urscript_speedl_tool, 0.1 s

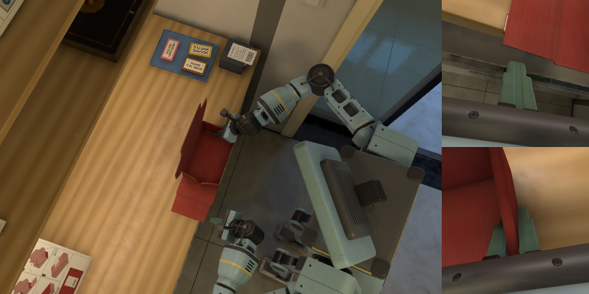R 98 1564 630, -54 82 19, 33 0 94, 9. L 85 1579 259, -60 73 32, 32 -14 94, 0. Base. Camera 1591, 7 94 34, 100 -7 0

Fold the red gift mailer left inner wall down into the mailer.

speedl(in_tool([0.000, 0.000, 0.000, 0.00, 0.00, 0.00]), a=5) # right
rq_move(255) # right
speedl(in_tool([-0.017, -0.027, 0.128, 0.00, 0.00, 0.00]), a=5) # left
rq_move(255) # left
set_base([0.000, 0.000, 0.00])
